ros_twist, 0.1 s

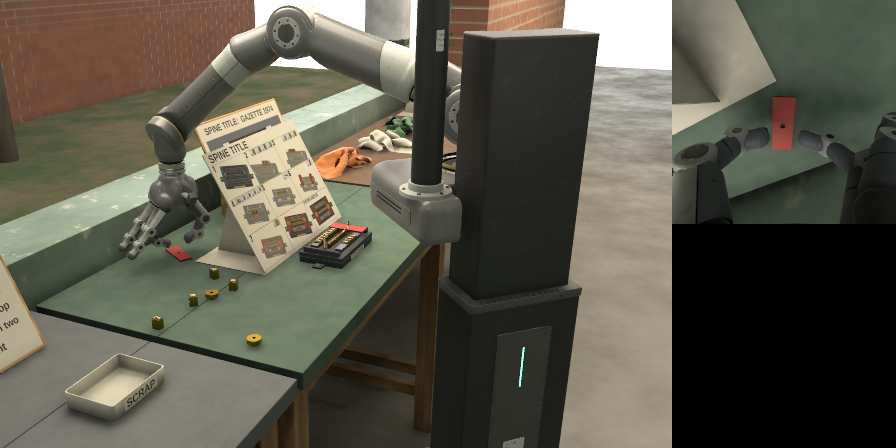R 518 519 831, 0 1 -100, -29 96 1, 34, tips 0 -30 158, 30 124 158, 0 27 160, -30 122 159. Base. Camera -1080 676 1462, 88 -31 -35, -33 -94 0

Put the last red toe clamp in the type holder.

twist: {linear: {x: 0.000, y: 0.000, z: 0.000}, angular: {x: 0.00, y: 0.00, z: 0.00}}
gripper: {position: 0.034}
thumb: {thumb_x: 0.000, thumb_y: 0.000, thumb_z: 0.000}
index: {index_x: 0.000, index_y: 0.000, index_z: 0.000}
middle: {middle_x: 0.000, middle_y: 0.000, middle_z: 0.000}
ring: {ring_x: 0.000, ring_y: 0.000, ring_z: 0.000}
cmd_vel: {linear: {x: 0.000, y: 0.000}, angular: {z: 0.00}}
